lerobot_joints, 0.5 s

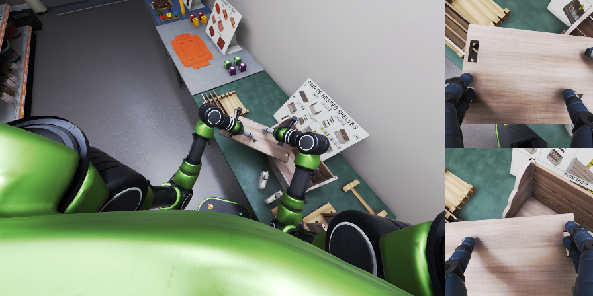R joints 3 -6 133 38 -88 102, 504 -177 232, 51 -5 -86, -21 -98 -7, 125, tips 0 -72 146, 12 71 147, -12 70 147. L joints -16 2 126 44 -97 99, 485 19 232, 42 -18 -89, -28 -96 6, 125, tips 0 72 146, 12 -71 146, -12 -70 147. Torso joints 678. Base. Camera 92 12 861, 41 9 -91, 21 -98 0
{"right_j1.pos": 2.5, "right_j2.pos": -6.4, "right_j3.pos": 133.4, "right_j4.pos": 37.7, "right_j5.pos": -88.0, "right_j6.pos": 101.6, "right_grip.pos": 99, "right_thumb_x.pos": 0.0, "right_thumb_y.pos": -71.6, "right_thumb_z.pos": 145.9, "right_index_x.pos": 11.5, "right_index_y.pos": 71.3, "right_index_z.pos": 146.6, "right_middle_x.pos": -11.5, "right_middle_y.pos": 70.0, "right_middle_z.pos": 146.9, "left_j1.pos": -15.9, "left_j2.pos": 1.7, "left_j3.pos": 126.3, "left_j4.pos": 43.6, "left_j5.pos": -97.1, "left_j6.pos": 98.7, "left_grip.pos": 99, "left_thumb_x.pos": 0.0, "left_thumb_y.pos": 71.6, "left_thumb_z.pos": 145.9, "left_index_x.pos": 11.5, "left_index_y.pos": -70.9, "left_index_z.pos": 146.1, "left_middle_x.pos": -11.5, "left_middle_y.pos": -69.7, "left_middle_z.pos": 147.0, "t1.pos": 677.6, "forward.pos": 0.0, "left.pos": 0.0, "turn_left.pos": 0.0}

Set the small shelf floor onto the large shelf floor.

{"right_j1.pos": 2.7, "right_j2.pos": -6.3, "right_j3.pos": 133.6, "right_j4.pos": 37.4, "right_j5.pos": -88.6, "right_j6.pos": 101.2, "right_grip.pos": 100, "right_thumb_x.pos": 0.0, "right_thumb_y.pos": -71.8, "right_thumb_z.pos": 145.8, "right_index_x.pos": 11.5, "right_index_y.pos": 70.9, "right_index_z.pos": 146.5, "right_middle_x.pos": -11.5, "right_middle_y.pos": 90.0, "right_middle_z.pos": 137.9, "left_j1.pos": -15.9, "left_j2.pos": 1.8, "left_j3.pos": 126.5, "left_j4.pos": 43.0, "left_j5.pos": -97.4, "left_j6.pos": 99.0, "left_grip.pos": 100, "left_thumb_x.pos": 0.0, "left_thumb_y.pos": 71.1, "left_thumb_z.pos": 146.1, "left_index_x.pos": 11.5, "left_index_y.pos": -71.0, "left_index_z.pos": 146.1, "left_middle_x.pos": -11.5, "left_middle_y.pos": -92.1, "left_middle_z.pos": 136.2, "t1.pos": 677.7, "forward.pos": 8.9, "left.pos": 14.3, "turn_left.pos": -3.6}
